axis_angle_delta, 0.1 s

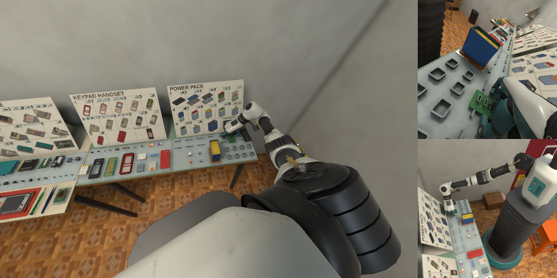R 434 -397 805, -3 1 -100, 31 95 0, 30, tips 16 16 107, 16 78 107, 6 44 74, -10 40 66, -21 39 59. Base. Head -29 54. Camera 58 -40 1506, 50 -28 -82, -48 -88 0

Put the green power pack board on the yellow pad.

position: 0.1 0.1 -0.1; gripper: 3.0; thumb: 0.0 0.0 0.0; index: 0.0 0.0 0.0; middle: 0.0 0.0 0.0; ring: 0.0 0.0 0.0; little: 0.0 -0.1 0.0
base: 0.0 0.0 0.0
head: 0.2 0.0
